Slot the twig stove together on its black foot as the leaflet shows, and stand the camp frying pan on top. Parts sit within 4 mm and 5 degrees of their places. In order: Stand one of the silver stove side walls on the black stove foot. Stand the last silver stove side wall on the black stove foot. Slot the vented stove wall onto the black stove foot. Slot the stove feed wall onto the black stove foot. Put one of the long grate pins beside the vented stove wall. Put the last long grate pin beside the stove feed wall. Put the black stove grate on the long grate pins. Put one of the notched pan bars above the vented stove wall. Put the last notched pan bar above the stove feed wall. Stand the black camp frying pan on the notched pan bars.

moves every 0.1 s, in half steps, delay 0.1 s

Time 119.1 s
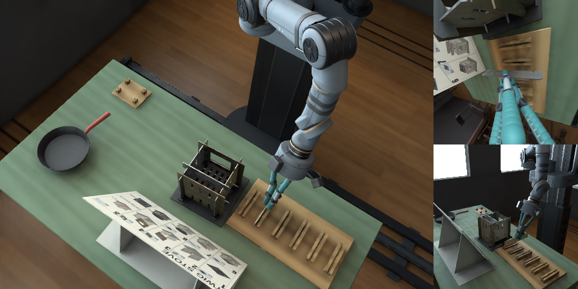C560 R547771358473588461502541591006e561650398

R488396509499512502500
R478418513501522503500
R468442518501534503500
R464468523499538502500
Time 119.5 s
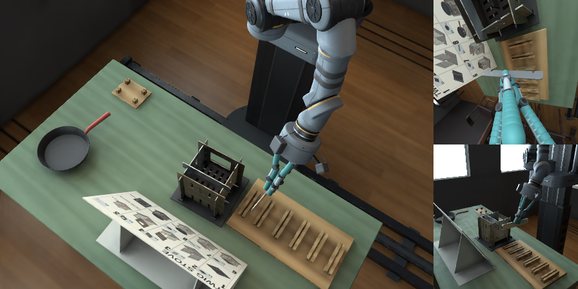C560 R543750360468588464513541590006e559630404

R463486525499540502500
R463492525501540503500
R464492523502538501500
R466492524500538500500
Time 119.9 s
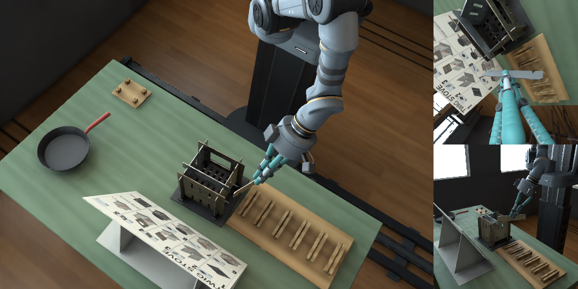C560 R535746365459588475539541582006e559626404

R465492526499538502500
R463492525499538502500
R466492524500538500500
R466492524500538500500
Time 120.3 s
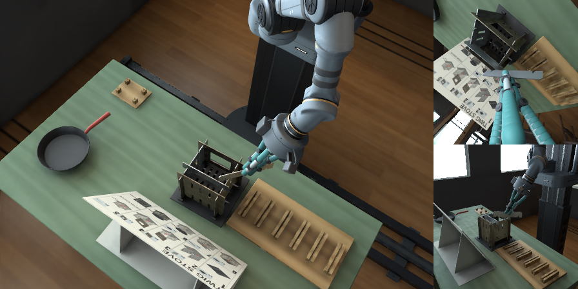C560 R527745371453587488561542567006e557625403

R466492524502538501500
R466492524502538501500
R466492524499538502500
R466492524499538502500
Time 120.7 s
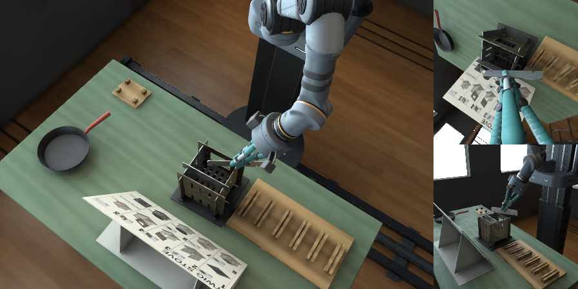C560 R520743376452588503578541547006e553625401

R466492524500536500500
R466492524500536500500
R466496524500538500500
R469512523500534500500
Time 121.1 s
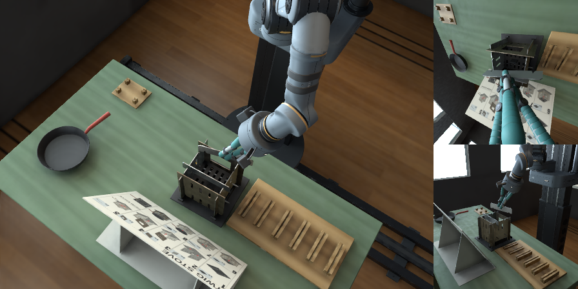C560 R513741381455588516588542523006e547626401

R474528518499530502500
R483534511499518502500
R492534504500506500500
R500524500
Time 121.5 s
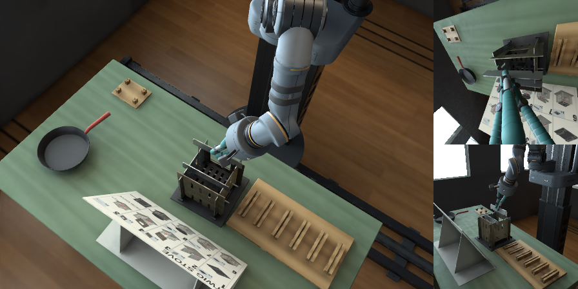C560 R508747385458587525591542506006e542630396

R503514499
hold
hold
hold
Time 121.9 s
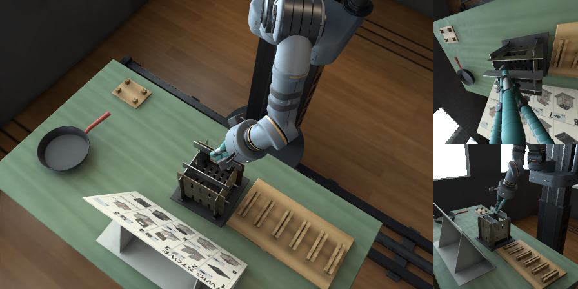C560 R508750385458587524591542506006e541633394

R498508499500502500500
R499516497
R499518497
R500516500
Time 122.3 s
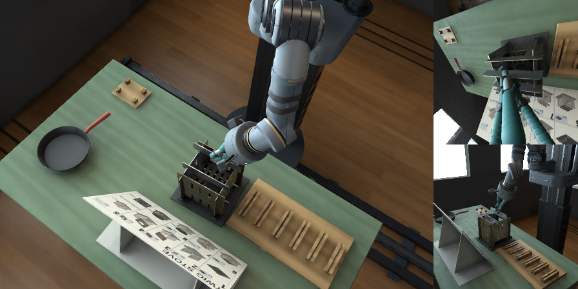C560 R508752384458587525591542505006e541634393

R500516500
R500516500
R500516500
R501514498
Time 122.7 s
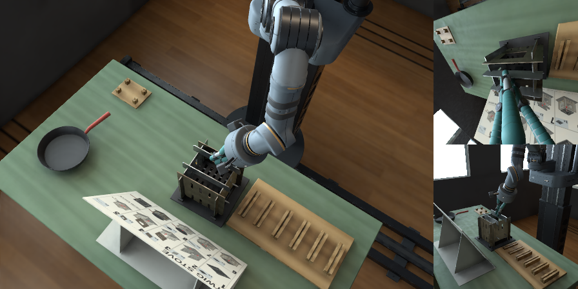C560 R508756384458587525591542505006e541637391

R500508500
hold
hold
R500500500501500498512
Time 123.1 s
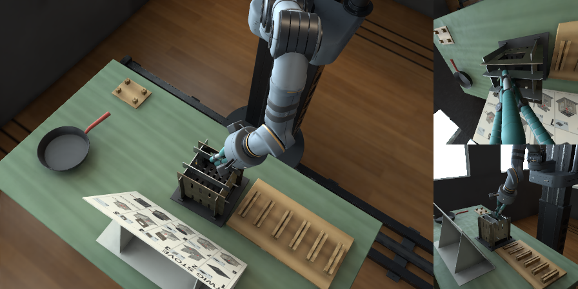C560 R508758384458587525591542505006e540639390

hold
R500500500500500500500
hold
hold
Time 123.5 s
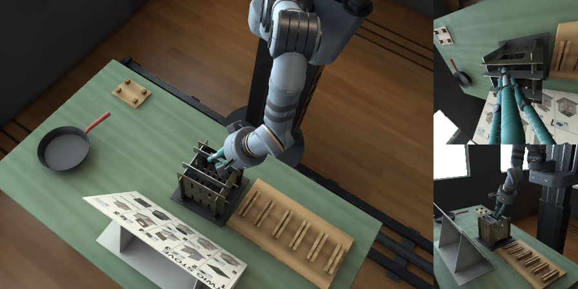C560 R508758384458588525591542505019e540639390

hold
R500492500500500500524
R497474501
R487454508500498500500
R471436517499496502500
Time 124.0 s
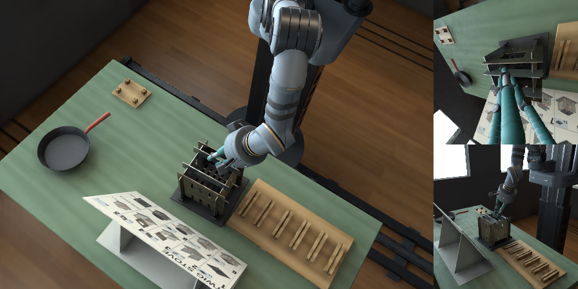C560 R508756384458588525591542506020e540637392

R446448532501494504500
R423484545500490506500
R409516548500488506500
R407530547500488506500e426518518
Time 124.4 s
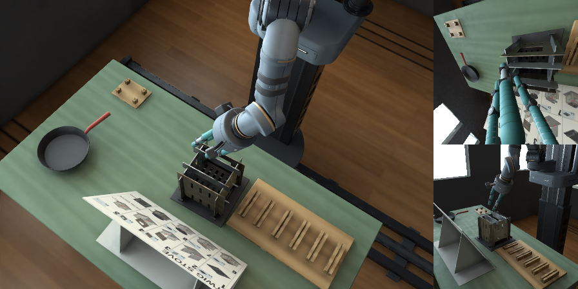C560 R496746391455587522589544510043e534628400

R410534549500488506500
R411536553500488506500
R414536550498488506500
R413536547498488506500
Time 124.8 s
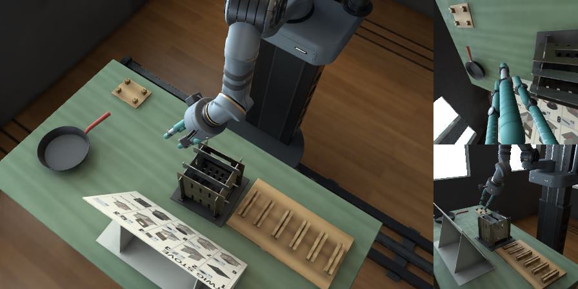C560 R476753401449584517586548518043e517633404

R410536549498488506500
R410536551497486508500
R410536551497486508500
R410534549498486506500
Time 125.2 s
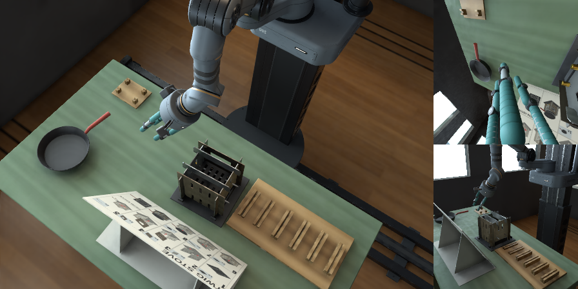C560 R456761412444582512582552526043e500641410

R409534548498488506500
R409536548498488506500
R409536548497486508500
R409534548497486508500
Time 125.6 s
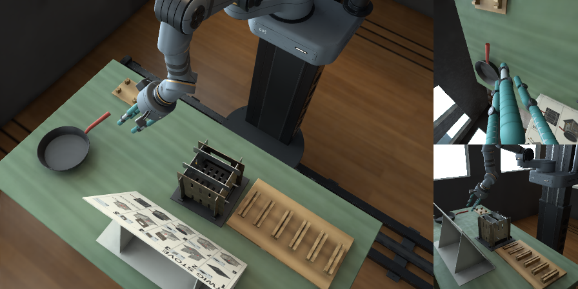C560 R436769423440580506577555533043e482651422

R413534547498488506500
R417534543498490506500
R432530531498492506500
R453526517497494503500
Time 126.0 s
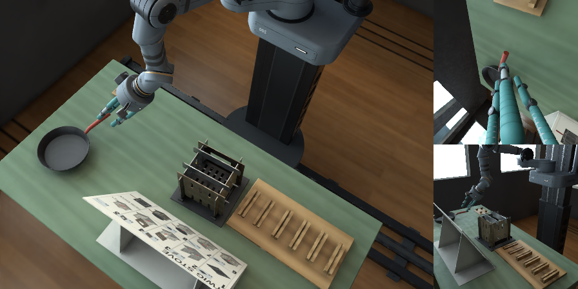C560 R418777433437577499571559539043e467661436

R475520506
R487512502
hold
R498502499
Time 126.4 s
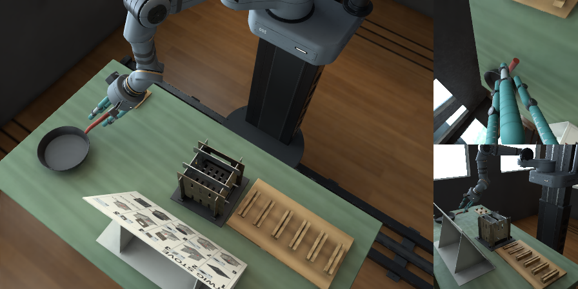C560 R411782435436577497570560540043e463666442

hold
hold
hold
R493508495
R486516493
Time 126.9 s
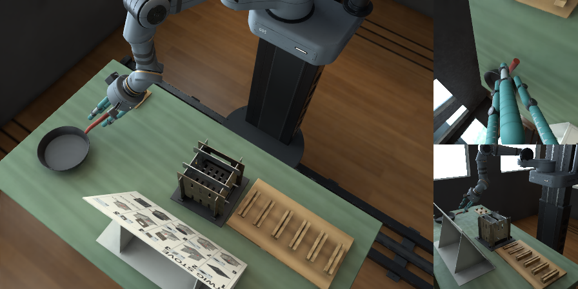C560 R410782435436577497569560540043e462666442

R481524493501500498500
R479526494
R480526497
R481522500500498500460
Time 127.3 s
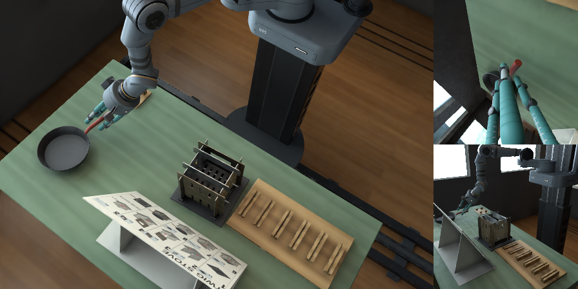C560 R406787434436577497570559540043e461671442

R487514500500500500460
R496504501500500500460
R500500500500500500461
hold
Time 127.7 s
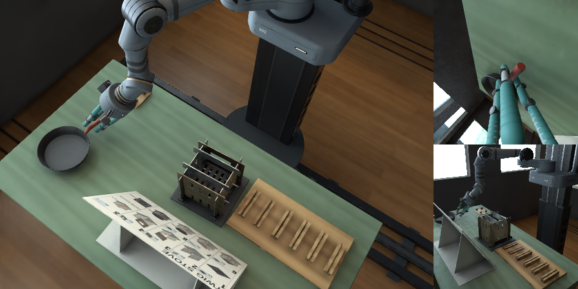C560 R404790433436577497570559540032e460675443

R500500500
hold
hold
hold
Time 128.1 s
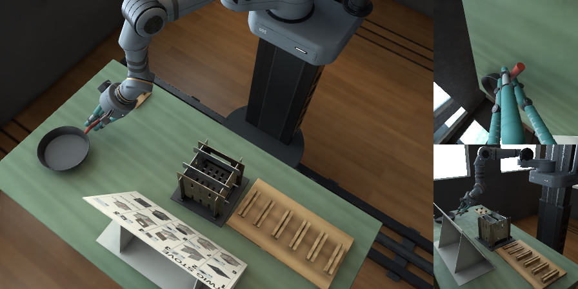C560 R404790433436577497570559540023e460675443

R500482500
R503460499500498500500
R506432496499496502500
R511410493499492502500
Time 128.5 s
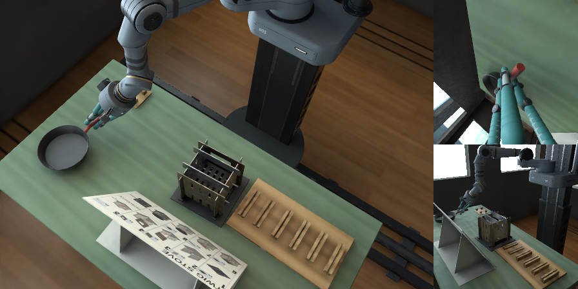C560 R404786433437578497570559541023e460670443

R521402484499484502500
R531406477499476502500
R542428472497468501500
R547450470497464501500
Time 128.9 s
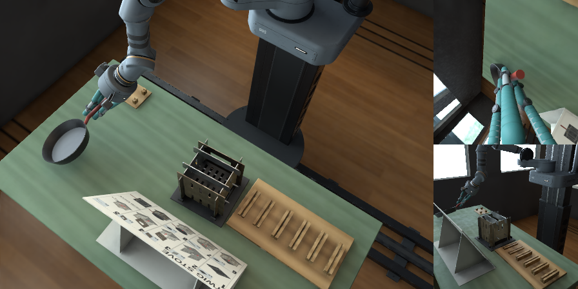C560 R409766430438578489565559549023e465651446

R549468471497464501500
R549476471499464502500
R549480464500460500500
R547478468498462499500
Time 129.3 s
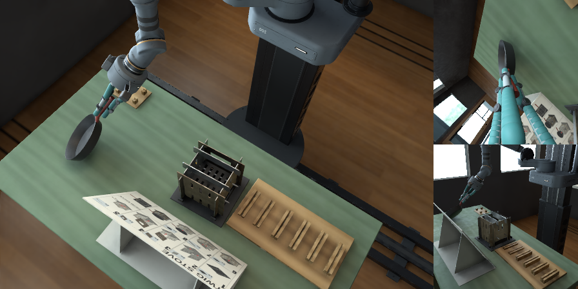C560 R419758424443577472549559564016e469642451

R529486483498478499500
R508494494
R499498497499498502500
hold
